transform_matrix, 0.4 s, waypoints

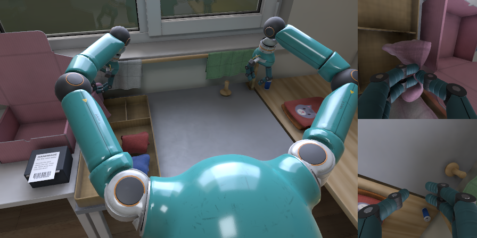R 586 -316 170, 17 -1 -98, 86 49 14, 26, tips 0 -22 146, 12 21 146, -12 21 147. L 646 337 172, -1 52 -85, 0 85 52, 0, tips 0 5 143, 12 -6 145, -12 -6 145. Base. Camera -224 179 721, 74 -15 -65, -20 -98 0
right matrix: -0.480 0.860 0.173 0.586 0.872 0.489 -0.013 -0.316 -0.096 0.145 -0.985 0.170; gripper: 0.026; thumb: 0.000 -0.022 0.146; index: 0.012 0.021 0.146; middle: -0.012 0.021 0.147
left matrix: -1.000 -0.002 -0.005 0.646 -0.005 0.854 0.520 0.337 0.003 0.520 -0.854 0.172; gripper: 0.000; thumb: 0.000 0.005 0.143; index: 0.012 -0.006 0.145; middle: -0.012 -0.006 0.145
base: 0.000 0.000 0.000

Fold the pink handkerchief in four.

right thumb: 0.000 -0.023 0.146
left matrix: -1.000 -0.003 -0.005 0.646 -0.005 0.854 0.519 0.337 0.003 0.519 -0.854 0.173; thumb: 0.000 -0.002 0.140; index: 0.012 0.000 0.143; middle: -0.012 -0.001 0.143
